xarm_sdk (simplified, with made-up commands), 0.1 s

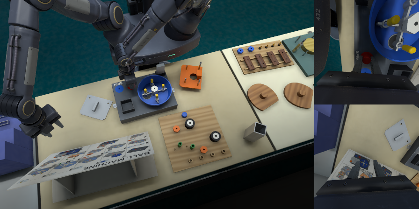R 455 -502 184, 0 0 -100, -49 87 0, 41. L 268 -176 66, 0 0 -100, 100 1 0, 24. Base. Camera 781 -185 913, -40 11 -91, 27 96 0
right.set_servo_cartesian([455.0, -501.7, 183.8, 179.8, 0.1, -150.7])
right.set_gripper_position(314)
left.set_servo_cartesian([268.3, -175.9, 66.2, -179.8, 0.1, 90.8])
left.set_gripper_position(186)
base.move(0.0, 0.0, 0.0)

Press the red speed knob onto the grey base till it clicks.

right.set_servo_cartesian([454.9, -501.7, 183.3, 179.8, 0.1, -150.7])
left.set_servo_cartesian([268.8, -175.8, 67.5, -179.8, 0.0, 90.8])
left.set_gripper_position(301)
base.move(0.0, 0.1, 0.0)
